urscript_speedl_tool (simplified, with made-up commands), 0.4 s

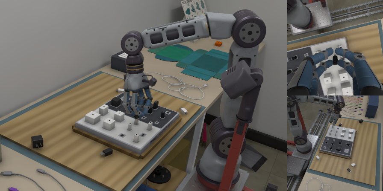R 56 638 1132, 19 97 -17, -66 -1 -76, 3, tips 18 -11 145, 18 8 144, -18 14 146, -18 -14 146. Base. Camera 789, 5 45 89, 99 -11 0

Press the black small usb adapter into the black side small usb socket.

speedl(in_tool([-0.005, -0.251, 0.074, 0.03, -0.72, -0.37]), a=5)
rq_move(255)
set_thumb([0.000, 0.030, -0.011])
set_index([0.000, -0.044, -0.019])
set_middle([0.000, -0.040, -0.017])
set_ring([0.000, 0.040, -0.017])
set_base([0.000, 0.000, 0.000])
